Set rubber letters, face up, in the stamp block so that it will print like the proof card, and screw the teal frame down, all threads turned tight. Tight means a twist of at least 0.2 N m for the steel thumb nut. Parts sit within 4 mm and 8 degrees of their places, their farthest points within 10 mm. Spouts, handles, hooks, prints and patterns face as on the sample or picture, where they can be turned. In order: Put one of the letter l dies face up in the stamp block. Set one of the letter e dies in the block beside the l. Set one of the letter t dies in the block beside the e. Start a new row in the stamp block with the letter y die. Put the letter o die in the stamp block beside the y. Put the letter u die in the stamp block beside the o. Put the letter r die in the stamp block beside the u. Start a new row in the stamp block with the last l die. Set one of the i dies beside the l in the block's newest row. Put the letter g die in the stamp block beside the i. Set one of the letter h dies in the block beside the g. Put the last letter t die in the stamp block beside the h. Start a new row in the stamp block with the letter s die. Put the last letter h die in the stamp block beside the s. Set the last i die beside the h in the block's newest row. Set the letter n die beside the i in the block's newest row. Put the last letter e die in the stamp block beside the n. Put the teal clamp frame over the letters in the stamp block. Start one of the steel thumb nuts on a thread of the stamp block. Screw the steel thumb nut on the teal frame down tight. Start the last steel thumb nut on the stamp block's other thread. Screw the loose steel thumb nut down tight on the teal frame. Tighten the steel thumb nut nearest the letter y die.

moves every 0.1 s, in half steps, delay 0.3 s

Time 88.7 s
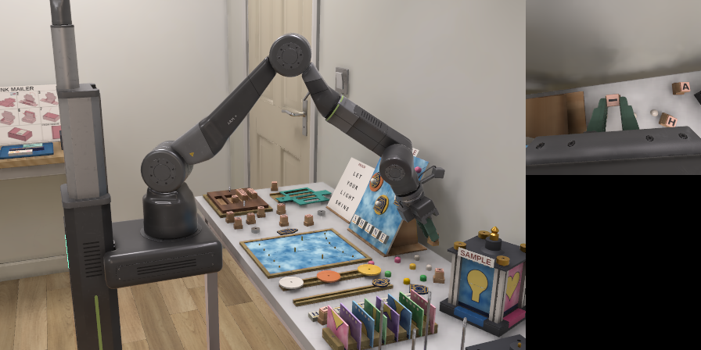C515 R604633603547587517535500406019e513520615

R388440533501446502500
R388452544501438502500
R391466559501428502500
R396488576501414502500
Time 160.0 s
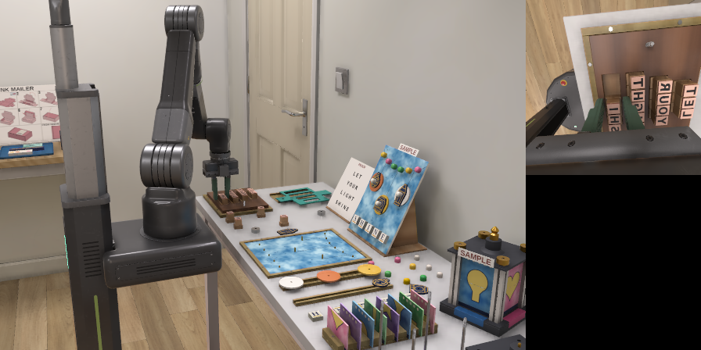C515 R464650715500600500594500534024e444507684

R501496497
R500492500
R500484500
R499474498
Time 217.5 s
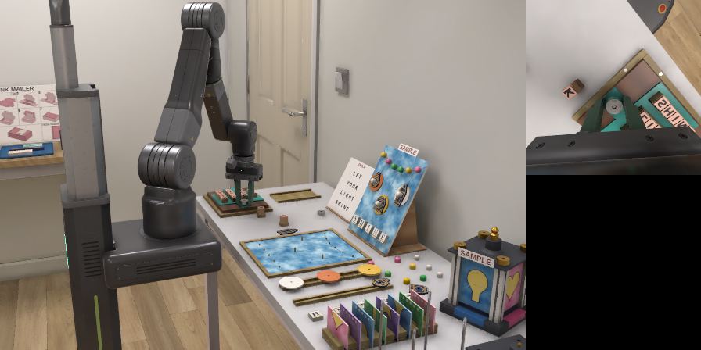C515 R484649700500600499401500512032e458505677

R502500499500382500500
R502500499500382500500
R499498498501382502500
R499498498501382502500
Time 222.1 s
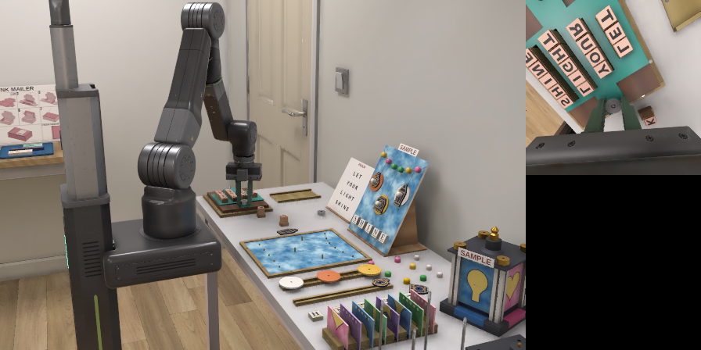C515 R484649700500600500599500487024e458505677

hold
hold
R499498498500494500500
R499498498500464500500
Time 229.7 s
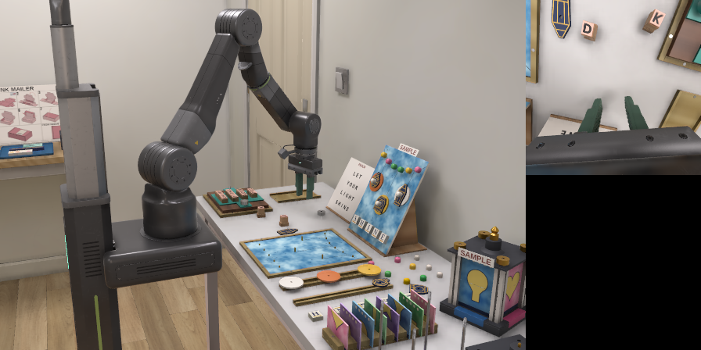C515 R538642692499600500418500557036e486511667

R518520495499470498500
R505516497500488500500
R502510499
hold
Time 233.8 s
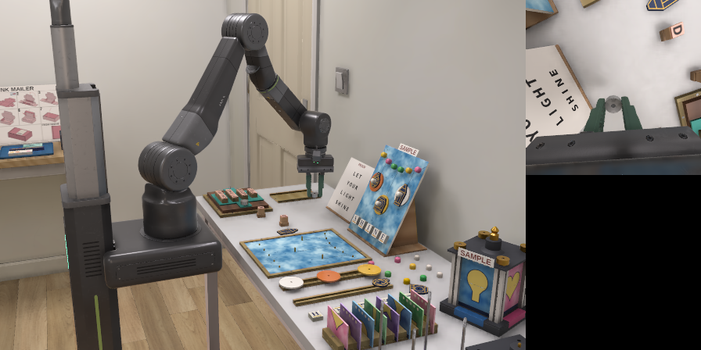C515 R534641699500600499404500471025e483511670

R412498552501400502500
R412498552503400501500
R410498553501400502500
R410496553501400502500
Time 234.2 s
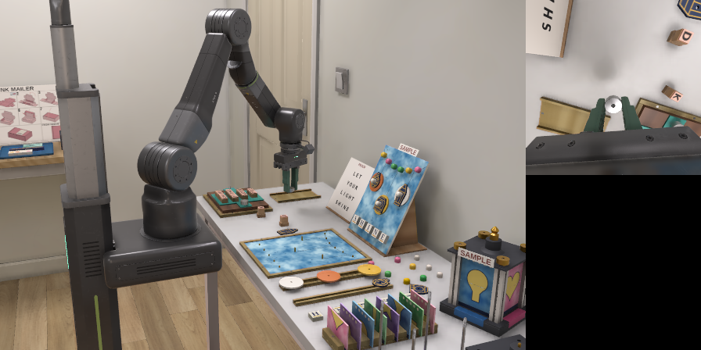C515 R515641711500600499451499413025e471508676

R411496554501400502500
R413498554501402502500
R413498554501402502500
R416498550503404501500
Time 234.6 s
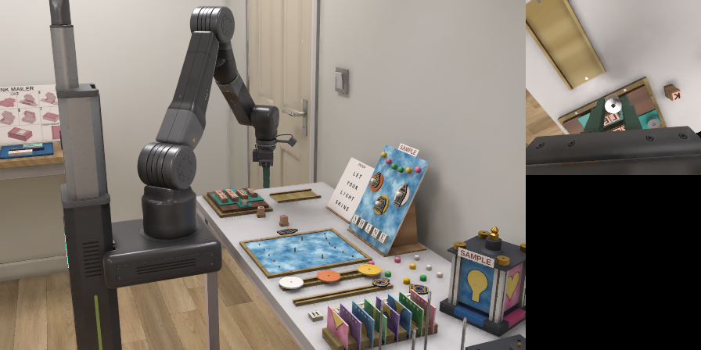C515 R498640722500600499515499401025e460508681

R420502545503410501500
R436510537500428500500
R455514526500448500500
R478514514501472502500
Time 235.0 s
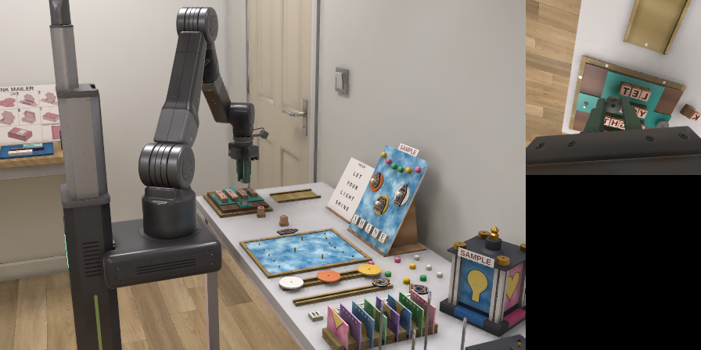C515 R479640734500600500578500437025e449508685

R493512504501490502500
hold
R499500498
hold
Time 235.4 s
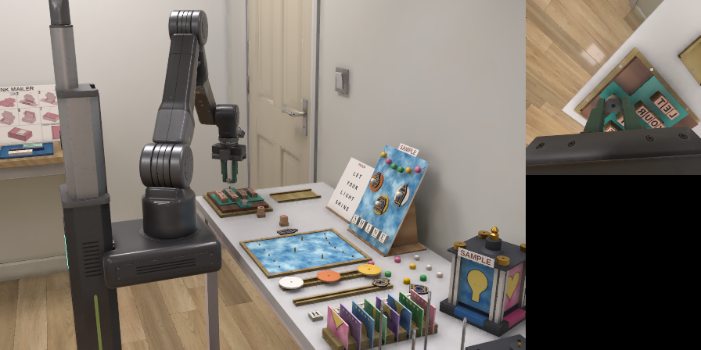C515 R470644739500600500594500467025e446511689

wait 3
R501498497
hold
R501498497
hold
hold
R501500497
R501502497
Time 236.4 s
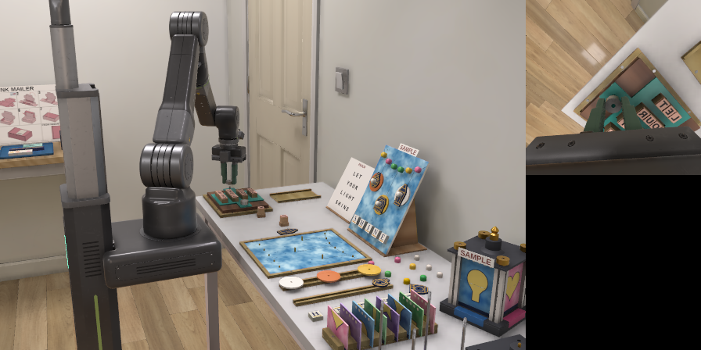C515 R470644739500600500594500466025e447511689

R501506497
R501508497
R501510497
R499510498
R499510498
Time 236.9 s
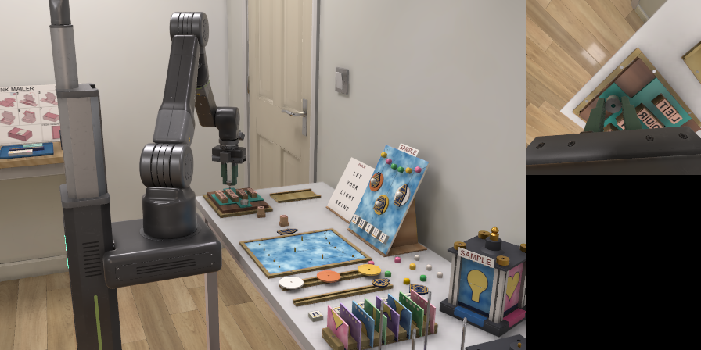C515 R471646739500600500594500466025e447512690

R501512497
R501508497
R501504497
hold
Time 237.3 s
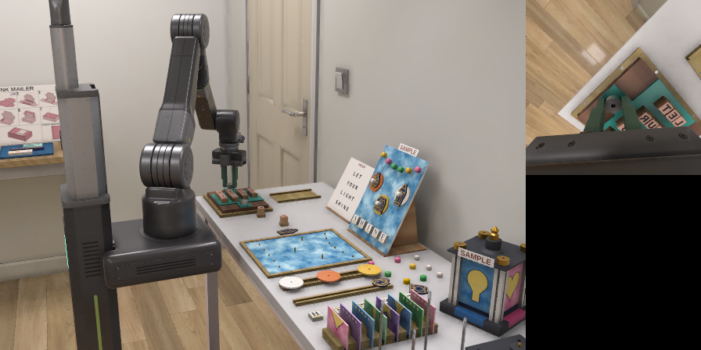C515 R470648739500600500594500466025e447513692

hold
R501502497500550500500
R501502497500600500500
R501502497499618498500
R501502497499620498500
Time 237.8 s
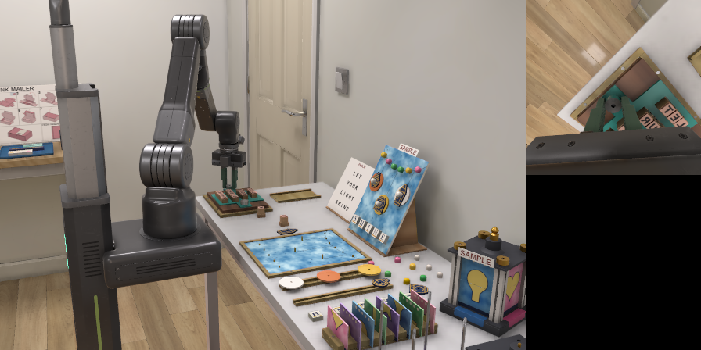C515 R470649739500600500588500453025e447513692

R503502496500620500500
R503502496500620500500
R503502496500620500500
R501502497500620500500
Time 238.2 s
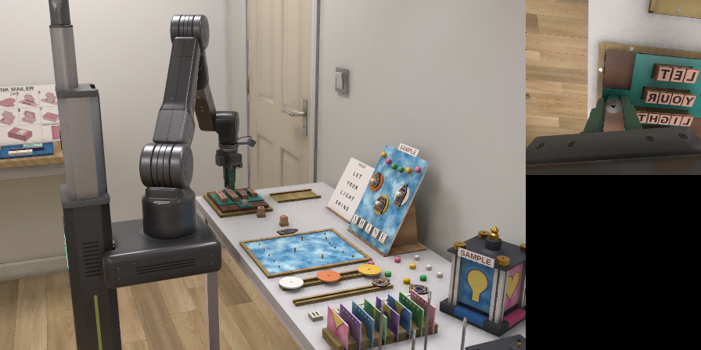C515 R470649739500600500530500405025e447513692

R500502496500618500500
R501502497500618500500
R501502497498620501500
R501502497500620500500
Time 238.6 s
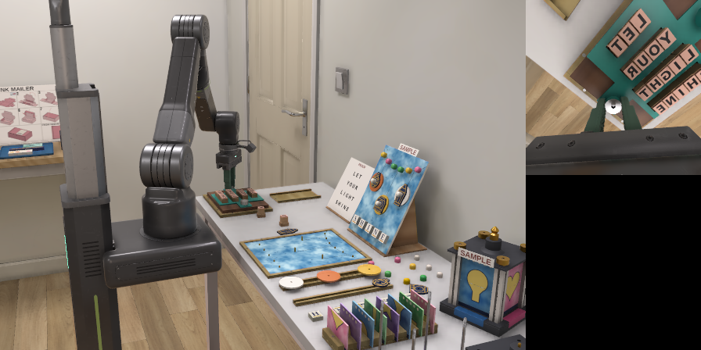C515 R470649739500600500444500417024e447513692

R501502497500620500500
R501502497500620500500
R501502497500620500500
R501502497500620500500
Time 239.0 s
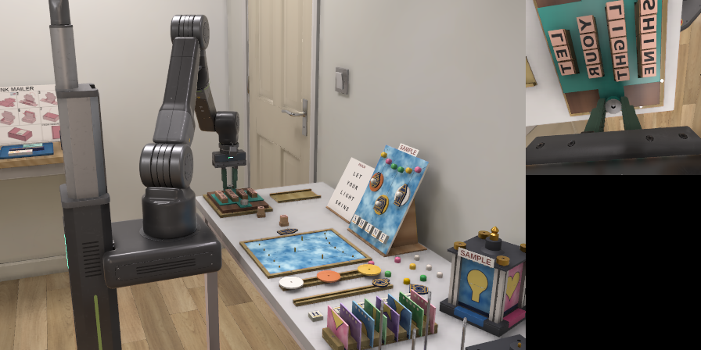C515 R470649739500600500400500492024e447513692

R501502497500620500500
R501502497500620500500
R501502497500620500500
R503502496500620500500
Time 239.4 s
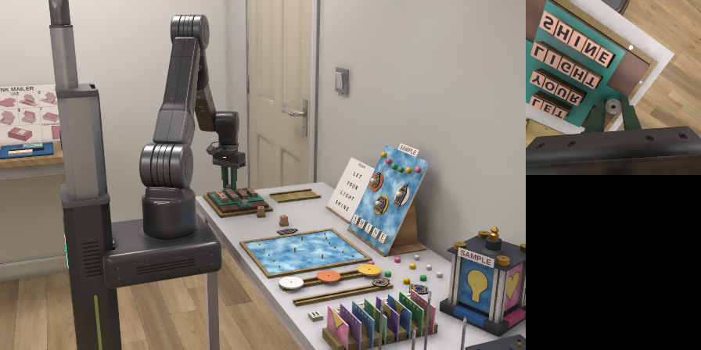C515 R470649739500600500431500573024e447513692

R503502496500620500500
R503502496500620500500
R503502496500620500500
R503502496500620500500
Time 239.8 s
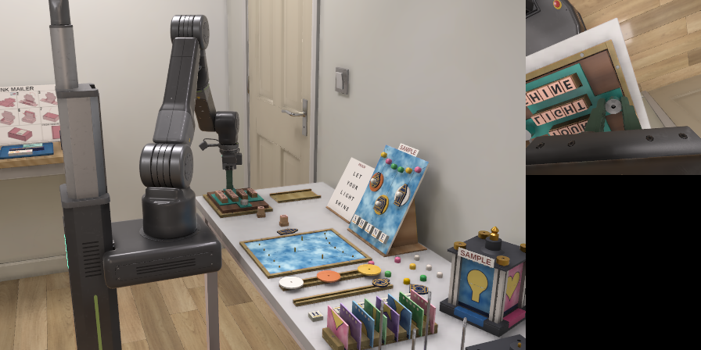C515 R470649739500600500525500597024e447514692

R503502496500620500500
R502502495500610500500
R502502495500570500500
hold
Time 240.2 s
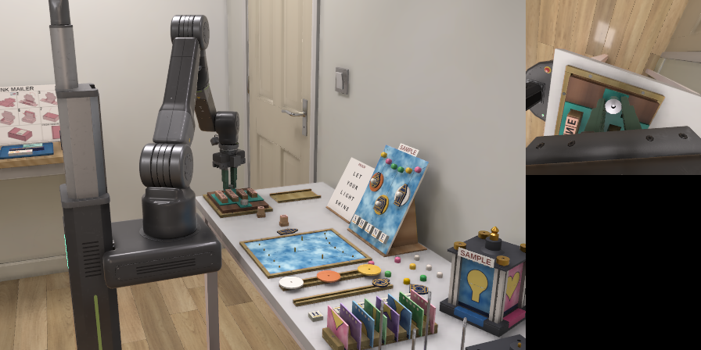C515 R470649739500600500591500540024e447514692

hold
hold
R502502495500502500510
R502502495500502500508
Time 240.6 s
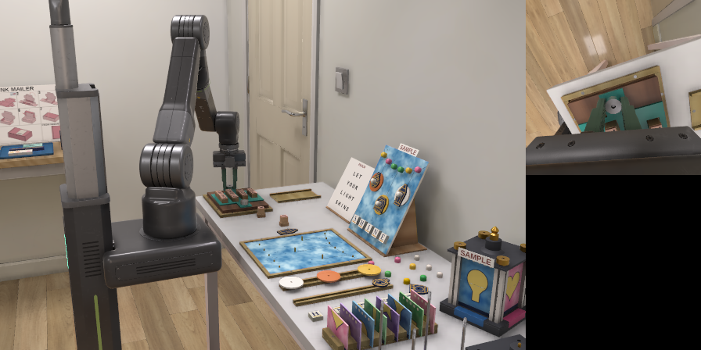C515 R470649739500600500599500511024e447514692

hold
hold
hold
hold
R500498500500472500500
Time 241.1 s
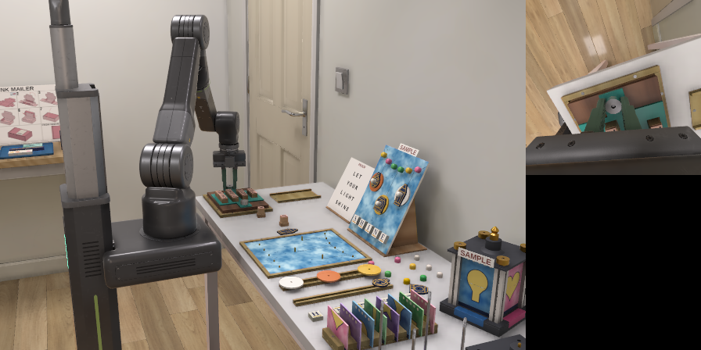C515 R470649739500600500599500511026e447514692

R498498501500426500500
R499498498500394500500
R499498498500384500500
R501498497500382500500
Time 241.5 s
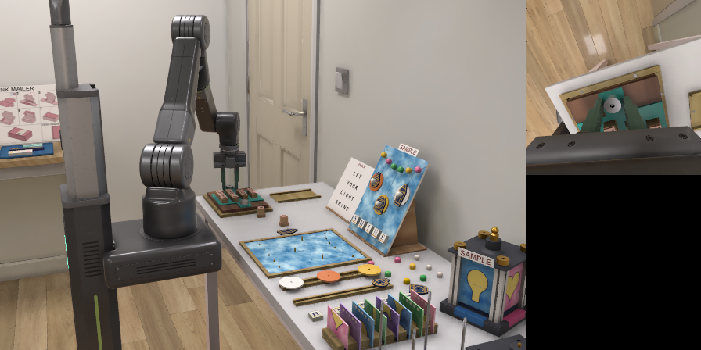C515 R471649739500600500593500536032e447514692

R499498498500382500500
R499498498500382500500
R499498498501382502500
R501500497501382502500
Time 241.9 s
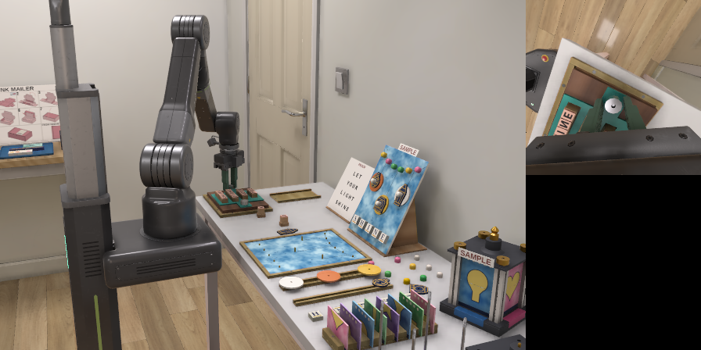C515 R471649739500600500531500595032e447514692

R501500497500382500500
R501498497500382500500
R499498498500382500500
R499498498500382500500
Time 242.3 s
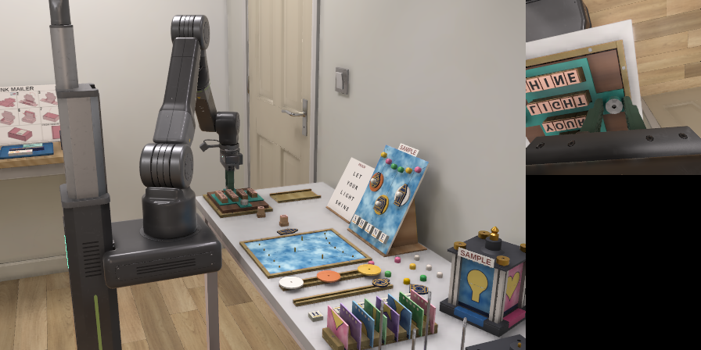C515 R471649739500600500445500584032e447514692

R499498498500382500500
R501498497500382500500
R501498497500382500500
R499500498500382500500
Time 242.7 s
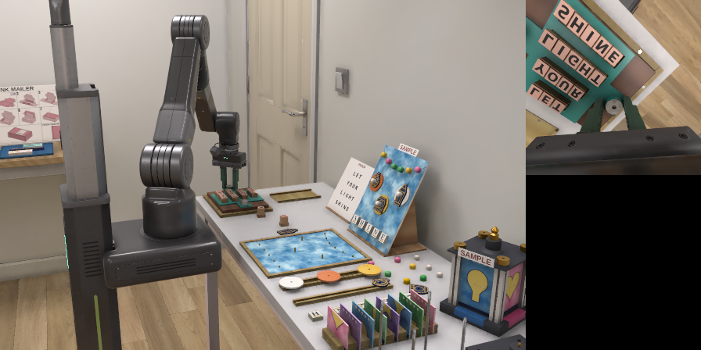C515 R470649739500600500400500509032e447514692

R499500498500382500500
R499498498500382500500
R501498497501382502500
R501498497501380502500
